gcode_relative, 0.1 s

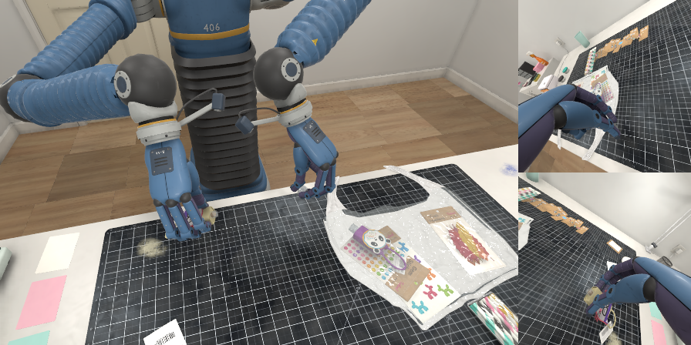R 913 -118 882, -1 21 -98, 99 -15 -4, 30, tips 15 16 144, 23 61 142, 6 60 142, -10 68 137. L 871 87 852, -3 -9 -100, -76 -65 7, 11, tips 14 -25 145, 23 -48 141, 6 -55 143, -9 -36 57. Camera 1247 -87 1290, -70 16 -69, 23 97 -1

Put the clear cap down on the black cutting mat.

T1 G91 G1 X2.8 Y-5.7 Z-4.3 A-2.2 B0.6 C0.4 S15.0
T2 G91 G1 X-0.1 Y0.9 Z-14.7 A1.5 B-0.4 C-3.4 S0.0
